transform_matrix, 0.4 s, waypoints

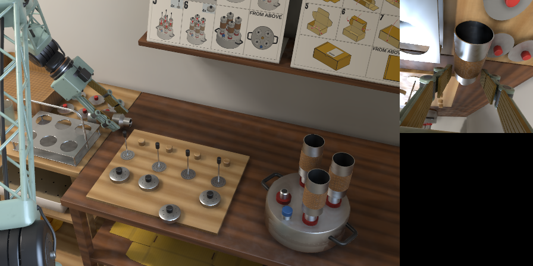R 816 221 45, 14 -65 -75, 99 10 9, 70. Camera -392 -537 1145, 72 27 -64, 34 -94 0
matrix: -0.013 0.991 0.136 0.816 0.756 0.099 -0.647 0.221 -0.654 0.095 -0.750 0.045; gripper: 0.070

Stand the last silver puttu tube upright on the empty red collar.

matrix: -0.018 0.991 0.134 0.816 0.762 0.100 -0.640 0.221 -0.648 0.091 -0.756 0.043; gripper: 0.042
